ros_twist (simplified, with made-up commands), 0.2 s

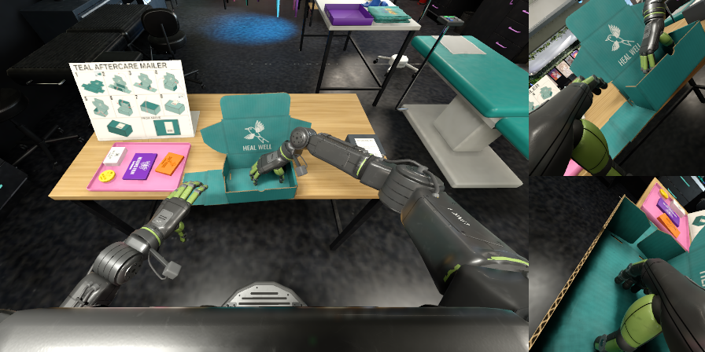R 511 -14 817, 0 -1 -100, -5 100 -1, 81, tips 15 -1 124, 21 95 126, 4 94 125, -12 95 122, -28 96 107. L 352 206 883, 45 -19 -87, -81 34 -49, 96, tips 15 35 108, 21 -130 107, 4 -129 109, -13 -130 106, -29 -121 88. Base. Head 0 54. Camera 95 1 1431, 58 0 -81, 0 -100 0

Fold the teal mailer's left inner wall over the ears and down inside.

right_twist: {linear: {x: -0.004, y: 0.000, z: -0.025}, angular: {x: 0.00, y: 0.00, z: 0.00}}
right_gripper: {position: 0.080}
right_thumb: {thumb_x: 0.000, thumb_y: 0.000, thumb_z: 0.000}
right_index: {index_x: 0.000, index_y: 0.000, index_z: 0.000}
right_middle: {middle_x: 0.000, middle_y: 0.000, middle_z: 0.000}
right_ring: {ring_x: 0.000, ring_y: 0.000, ring_z: 0.000}
right_little: {little_x: 0.000, little_y: 0.000, little_z: 0.000}
left_twist: {linear: {x: -0.081, y: 0.132, z: -0.123}, angular: {x: -0.03, y: -0.12, z: 0.65}}
left_gripper: {position: 0.096}
left_thumb: {thumb_x: 0.000, thumb_y: 0.000, thumb_z: 0.000}
left_index: {index_x: 0.000, index_y: 0.000, index_z: 0.000}
left_middle: {middle_x: 0.000, middle_y: 0.000, middle_z: 0.000}
left_ring: {ring_x: 0.000, ring_y: 0.000, ring_z: 0.000}
left_little: {little_x: -0.001, little_y: -0.005, little_z: -0.005}
cmd_vel: {linear: {x: 0.000, y: 0.000}, angular: {z: 0.00}}
head: {pan: 0.00, tilt: 0.00}
